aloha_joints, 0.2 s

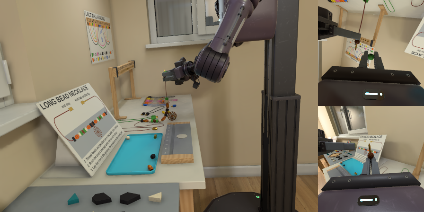R joints -36 53 -13 113 3 31 -148, 406 -175 232, 71 70 -1, 70 -71 -1, 4. L joints 33 26 -105 115 62 -29 30, 396 -100 271, 82 -55 -16, 52 83 -18, 17. Torso joints 836. Base. Camera 305 1141 417, 11 -96 -24, -99 -9 -8
[0.573, 0.460, -1.829, 2.000, 1.087, -0.511, 0.520, 0.15, -0.622, 0.932, -0.233, 1.974, 0.054, 0.540, -2.576, 0.03, 0.836, 0.000, 0.000, 0.000]

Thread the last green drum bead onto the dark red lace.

[0.631, 0.389, -1.853, 1.934, 1.019, -0.433, 0.483, 0.09, -0.623, 0.933, -0.232, 1.977, 0.054, 0.538, -2.576, 0.00, 0.835, 0.000, 0.000, 0.000]
